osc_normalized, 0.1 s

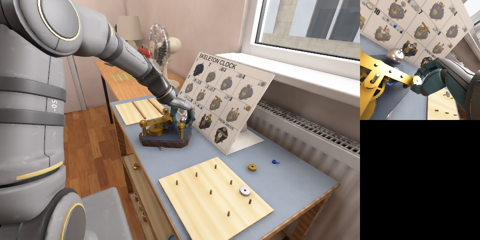R 430 293 89, -1 1 -100, 95 -32 -2, 19, tips 13 23 104, 20 54 105, 6 55 105. Base. Camera 158 -196 428, 41 76 -50, 88 -47 1

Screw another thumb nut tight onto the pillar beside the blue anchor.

[0.001, -0.002, 0.001, -0.001, -0.001, -0.325, 0.91, 0.000, 0.000, 0.000, 0.000, 0.000, 0.000, 0.000, 0.000, 0.000, 0.000, 0.000, 0.000]
